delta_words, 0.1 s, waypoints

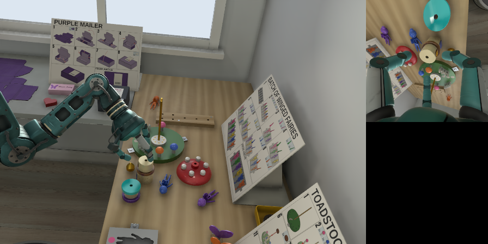R -66 663 756, 37 93 9, -64 18 75, 73, tips 0 -46 152, 39 22 152, -38 22 152. Base. Camera 785, 6 58 81, 100 -10 0

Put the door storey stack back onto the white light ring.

R right 2 down 32 away 1 tipaway 0 open 3t500500500i502501500m498501500 B499500500
